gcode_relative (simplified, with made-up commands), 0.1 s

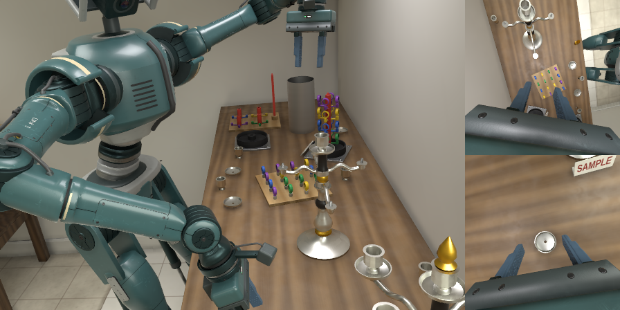R 478 -349 863, 33 14 -93, 35 -94 -1, 76. L 458 181 1185, -2 -23 -97, -100 8 0, 44. Base. Camera 708 -873 1439, -38 83 -41, 92 37 -10

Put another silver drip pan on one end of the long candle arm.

T2 G91 G1 X-4.7 Y13.3 Z-0.1 A-0.9 B0.1 C3.9 S44.4
